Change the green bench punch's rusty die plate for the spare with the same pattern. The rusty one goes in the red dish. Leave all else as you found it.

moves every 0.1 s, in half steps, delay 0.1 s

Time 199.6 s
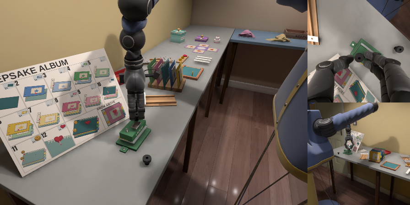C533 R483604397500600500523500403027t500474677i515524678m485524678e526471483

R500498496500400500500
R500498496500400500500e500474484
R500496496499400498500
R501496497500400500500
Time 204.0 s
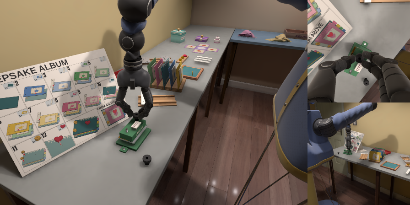C533 R483605396500600500600500491016t500480676i515518677m485519678e526466480

R504500498501600502500e501530518
R504500498501598502500
R503498496502596499500t500507497e498506501
R503500496500592500500
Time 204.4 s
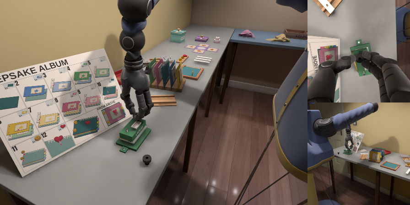C533 R483605397500600500569500428016t500480676i515518677m485519678e526472484

R503498496500596500500e500518509
R503498496500598500500t500509497i500496499
R503500496500600500500t500511496m500493497e500526512
R503498496500600500500i500495498
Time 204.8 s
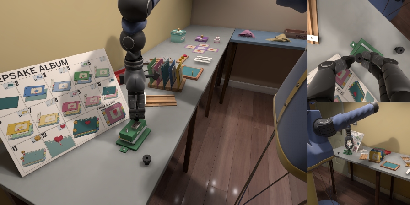C533 R483605397500600500507500400016t500480676i515518677m485518678e526475485

R503498496500598500500m500493498
R502498495500598500500e500524509
R502498495503602501500
R503498494503600501500
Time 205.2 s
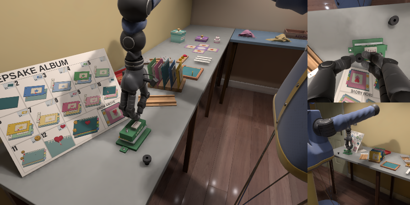C533 R484605397500600500440500420015t500480676i515518677m485518678e526479487

R502498495500600500500t500508497i500497499m500494498e501526511
R502498495500590500500t500503499i500499500m500498499e502490499
R502498495501574502500t500499500i500501500m500501500e501478493
R500498496501526502500t500498500i500502500m500502500
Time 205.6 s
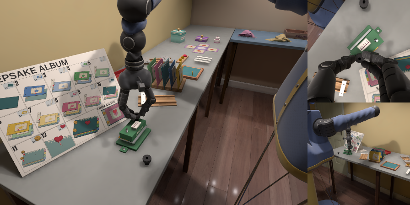C533 R484605396501600500402501478016t500480676i515518677m485519678e526481487

R501496497500472500500t500497500i500503500m500503500e503490501
R500496500499430498500t500497500i500504500m500503500
R499494498500408500500i500502500m500503500e503474494
R500496500500402500500i500501500m500502500
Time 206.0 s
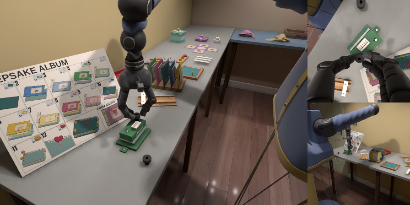C533 R484605396500600500405500468022t500477676i515521677m485522678e526478486

R499494498500400500500t500499500i500501500m500502500e503476494
R500498500499402498500t500498500i500502500
R499496498499404498500i500502501e501476490
R499500498500408500500e500496500
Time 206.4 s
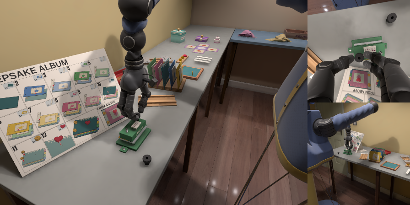C533 R484604397500600500449500414025t500475676i515523677m485524678e526472484

R499498498500404500500
R499498498500402500500
R498496496500402500500e501478490
R500496496500402500500
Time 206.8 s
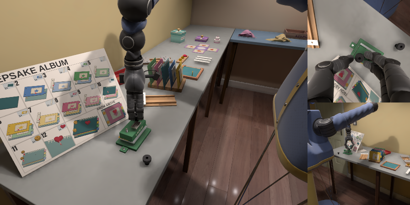C533 R483604397500600500516500401027t500474676i515524678m485524678e526470483

R501498497500400500500e501476486
R500498496499398498500
R501498497499400498500e501476486
R500498496500400500500
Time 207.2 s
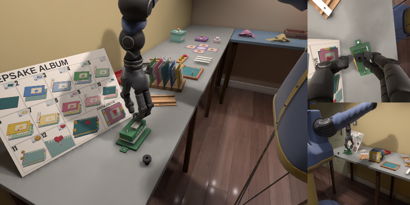C533 R483604396500600500577500436028t500474676i515524678m485524678e526464479

R500498496500402500500e500474484
R500496496500402500500
R501498497500400500500e500474484
R503498496500400500500
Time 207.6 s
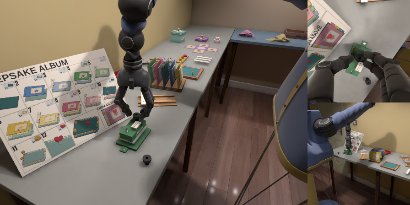C533 R483604396500600500600500503028t500474676i515524678m485524678e526458475

R503498494499400498500e501474481
R503498496499398498500
R501496497498396501500e505470479
R503498496498396501500
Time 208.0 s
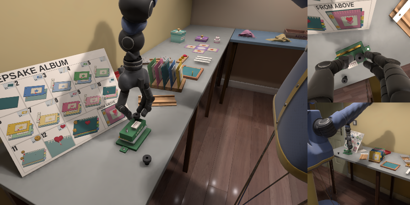C533 R483604396500600500572499569028t500474676i515524678m485524678e526452470

R503496496500396500500
R504498498500394500500e500476475
R504498498500396500500
R504496498499396498500
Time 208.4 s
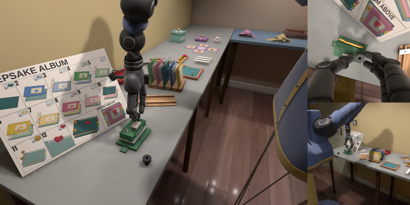C533 R483604395500600500505500600028t500474676i515524678m485524678e527446465

R504498498499396498500e503476471
R502498499500396500500
R503500501500400500500t500504500i500495500m500495500
R502500499500412500500
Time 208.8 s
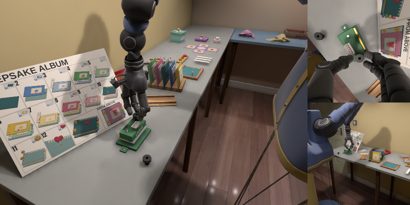C533 R484604396500600500435500576028t500474676i515524678m485524678e527440459

R502502499500432500500t500504500i500495500m500495500e498488480
R502500499500464500500t500501500i500498500m500499500
R501498497500488500500t500508497i500493497m500494498
Rt500515494i500488495m500489496
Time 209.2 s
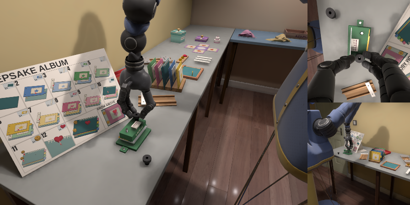C533 R484605396500600500407500537020t500478676i515520679m485520678e528436454

Rt500517493i500486494m500487495
R501498497500510500500t500510496i500491497m500492497
R501498497500534500500t500510496m500491497
R500498496500560500500e494532535
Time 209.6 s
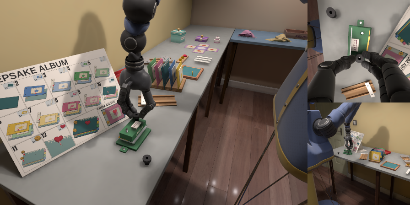C533 R484605396500600500408500539015t500480675i515518677m485519677e527437455

R500498496500584500500t500511496e493556558
R500498496501598502500t500513495i500490496m500489496
R500498496501602502500t500514495i500488496m500488496
R500498496503604501500t500515494m500487495
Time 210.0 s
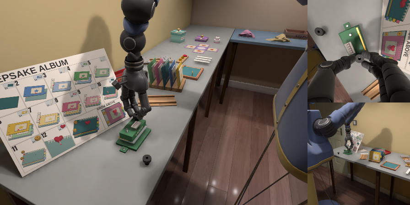C533 R484605396500600500442500581015t500480675i515518677m485519677e527445464

R498498496500606500500
R498498496500604500500t500513495m500488496e497534529
R499498498501604502500i500489496m500489496
R499498498503602501500t500512496
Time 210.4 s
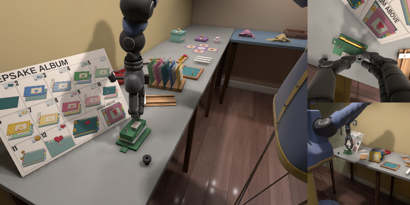C533 R483605396500600500514500599014t500481675i515517677m485518677e526452470

R499498498500604500500t500511496i500491497m500490497e498532522
R499498498500604500500m500491497
R501498497501604502500t500510496i500492497
R501498497503602501500t500509497m500491497e496532518
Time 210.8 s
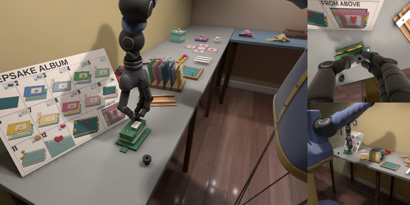C533 R483605396500600500571500570015t500481676i515517678m485518678e526458475

R502498499502600499500t500508497i500492497m500492497
R501498497500600500500e499530519
R502498499501600502500i500493498m500493498
R502498499501600502500t500508497
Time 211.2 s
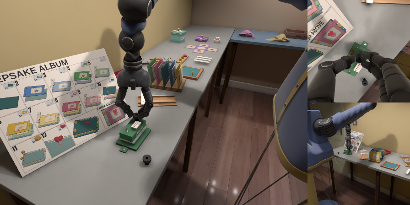C533 R483605396500600500600500495015t500480676i515518678m485518677e526464479

R501498497500600500500i500494498e500530516
R502498499500598500500t500507498m500494498
R501498497502596499500
R502498499502594499500i500495498e499516507
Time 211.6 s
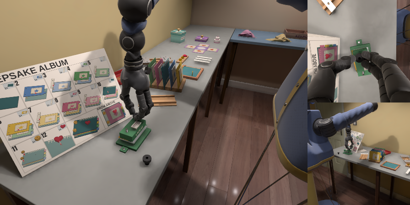C533 R483605397500600500572500430015t500480676i515517678m485518678e526470482

R503500496500594500500t500506498m500495498e501504502
R503498496501598502500i500496498
R503498496501600502500t500505498i500496499m500496499
R503500496500600500500e500526512
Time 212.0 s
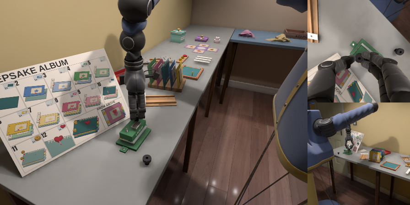C533 R483605397500600500511500401015t500480676i515517678m485518678e526472484

R503498496500600500500t500506498
R503498496500600500500
R503500496500600500500e500532513
R503498496500600500500
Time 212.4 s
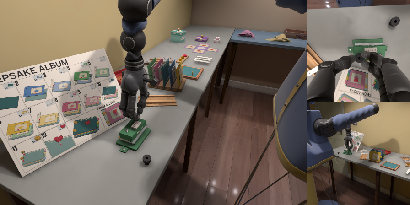C533 R484605397500600500443500418016t500479676i515517678m485518678e526477486

R503498496500600500500e500526509
R502500495501592502500t500503499i500498499m500498499e500498500
R502498495501580502500t500499500i500501500m500499500e499478489
R502496495500536500500t500498500i500502500m500501500
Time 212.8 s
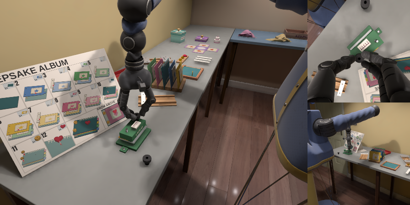C533 R484605396500600500403500475015t500480676i515516678m485518678e526480487

R502496499500482500500t500497500i500504500m500502500
R501496502500436500500t500496500i500505500m500503499e504486498
R500494500500412500500
R501494497499402498500i500504500m500503500e502476492
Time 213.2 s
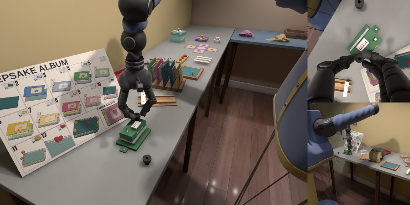C533 R484605396500600500404500472021t500477676i515520678m485521678e526476486

R502498499499400498500i500503500
R499496498500400500500m500502500
R498498501500404500500
R497498499500408500500m500501500
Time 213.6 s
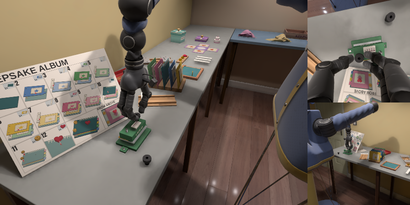C533 R484604396500600500446500416026t500475676i515523678m485523678e526471484

R499498498500406500500
R500498496500404500500
R501498497500400500500e500480488
R498498496500400500500
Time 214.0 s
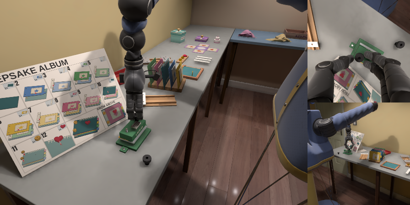C533 R483604397500600500512500401027t500475676i515524678m485524678e526468482

R498496496500402500500e500474484
R499496498500400500500
R500496496500400500500
R500498496500400500500e499476482
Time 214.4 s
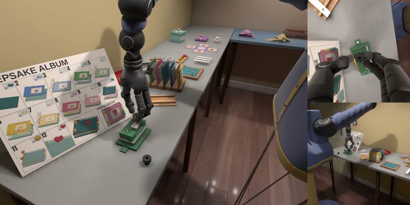C533 R483604397500600500574500433027t500475676i515524678m485524678e526462478

R500498496500400500500
R502498495499400498500e501474481
R503498496499398498500
R503498496500396500500e500472479
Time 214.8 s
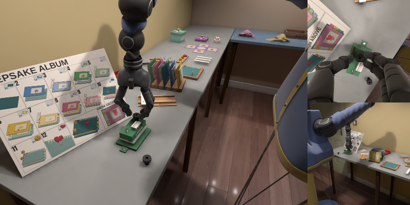C533 R483604396500600500600500499027t500475676i515524678m485524678e526457474

R503498496500396500500
R502496495500396500500e501472477
R502498495499394498500
R503496496500396500500e503472476
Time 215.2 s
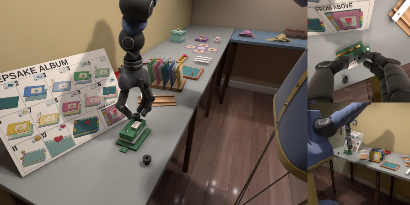C533 R483604396500600500573500568027t500475676i515524678m485524678e526451469

R504498498498396501500
R504498498499396498500e503472476
R504498498499394498500
R503496496500396500500e503472471
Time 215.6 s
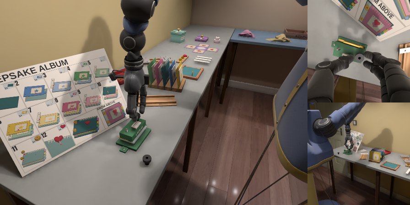C533 R483604396500600500517500599027t500475676i515524678m485524678e527444463

R502498499500396500500
R503500501500396500500e502476470
R502500499499398498500t500504500i500496500m500496500
R502500499499412498500
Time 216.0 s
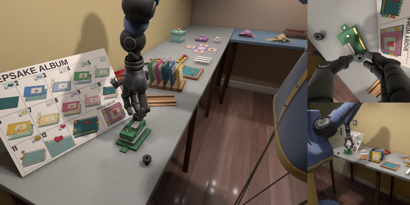C533 R484605396500600500436500577027t500475676i515524678m485524678e527438457

R502500499500430500500t500504500m500496500
R502500499500462500500e499492489
R501498497500486500500t500511496i500492497m500492497
Rt500519492i500486495m500486495
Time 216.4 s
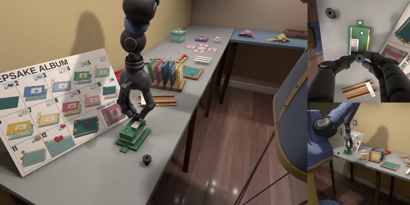C533 R484605396500600500408500539019t500478676i515520678m485520678e528435452

Rt500512495i500491497m500491497
R501496497500508500500m500491497
R501498497500530500500t500512495i500492497m500491497
R501498497500556500500t500514494i500491496m500490496e495540549
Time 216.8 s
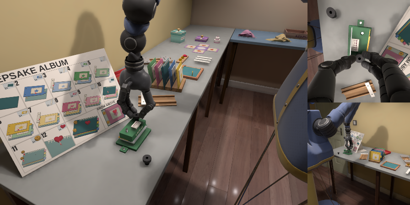C533 R484605396500600500408500538014t500481675i515517677m485518677e527435452

R500498496501580502500t500509496i500495498m500493497e493582591
R499498498501596502500t500507498i500495499m500493498e493586588
R499498498501602502500t500503499i500498500m500496499
R498498496503604501500t500501500i500502501m500499500
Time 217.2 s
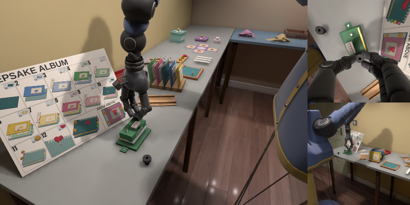C533 R484605396500600500439500579012t500482675i515516676m485518677e527447466

R499500494502606499500e494532522
R501500497500606500500m500497499
R502502499501606502500m500493498
R504502498501606502500
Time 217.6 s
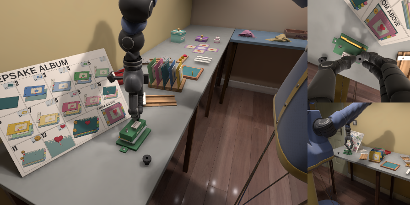C533 R483604395500600500509500600013t500482675i515515676m485521678e526453472

R501500497502604499500m500496499e494534519
R501502497502602499500
R503502496500600500500i500504502e498532517
R503502496500602500500t500502500
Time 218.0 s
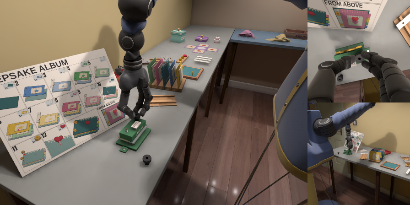C533 R483604396500600500568500573013t500481675i515515676m485519677e526460476

R502500499500600500500i500503501
R502502499502600499500i500502501e496530514
R503502496502600499500t500503499
R503502496501600502500
